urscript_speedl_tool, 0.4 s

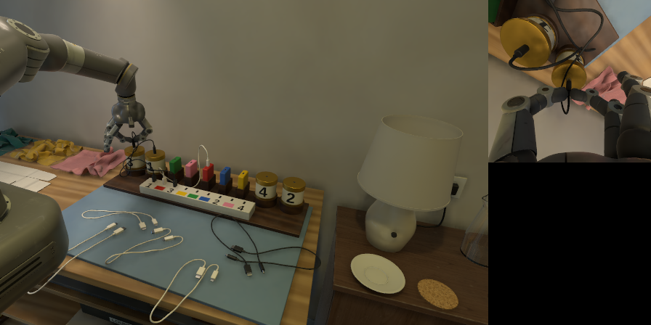R -416 464 1084, -9 97 24, -94 0 -34, 3, tips 0 -15 159, 30 94 176, 0 11 161, -30 94 176. Base. Camera 627, 2 45 89, 100 -4 0

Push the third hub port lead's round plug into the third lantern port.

speedl(in_tool([0.004, 0.000, 0.012, 0.00, 0.04, 0.00]), a=5)
rq_move(255)
set_thumb([0.000, 0.023, -0.022])
set_index([0.000, 0.000, 0.000])
set_middle([0.000, -0.030, -0.035])
set_ring([0.000, 0.002, 0.000])
set_base([0.000, 0.000, 0.000])
